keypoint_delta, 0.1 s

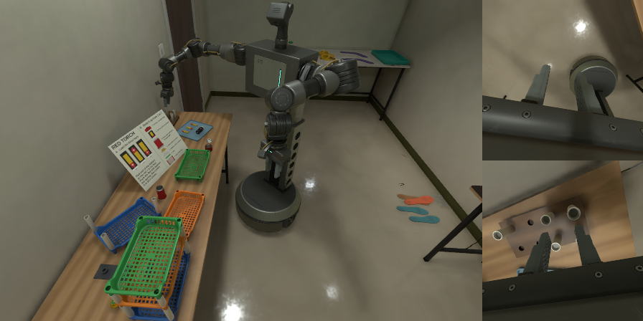R -540 802 1584, -21 98 5, 21 0 98, 36. L 126 607 653, 0 100 0, -61 1 79, 36. Base. Camera 943, 1 65 76, 100 -1 0

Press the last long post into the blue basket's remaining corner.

R489503518497500504504500502 L500500500500501499500501499 B500500500
